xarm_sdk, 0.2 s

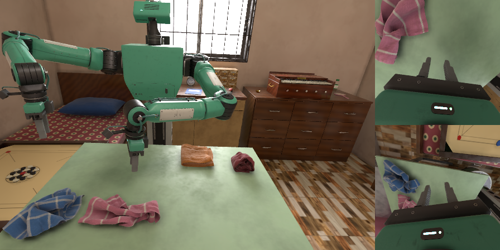R 598 -329 977, 1 0 -100, -94 -35 -1, 37. L 637 -3 877, -2 -10 -99, -93 -35 5, 35. Base. Camera 1265 176 1320, -92 2 -40, 0 100 4
right.set_servo_cartesian([597.7, -329.5, 976.7, -179.5, -0.1, -69.7])
right.set_gripper_position(288)
left.set_servo_cartesian([636.6, -2.7, 876.5, 177.0, -4.9, -69.0])
left.set_gripper_position(270)
base.move(0.0, 0.0, 0.0)

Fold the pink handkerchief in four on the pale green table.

right.set_servo_cartesian([592.9, -320.4, 973.4, -179.5, -0.1, -69.6])
left.set_servo_cartesian([656.4, -21.0, 868.5, 179.3, -4.0, -77.2])
base.move(0.0, -0.1, 0.0)
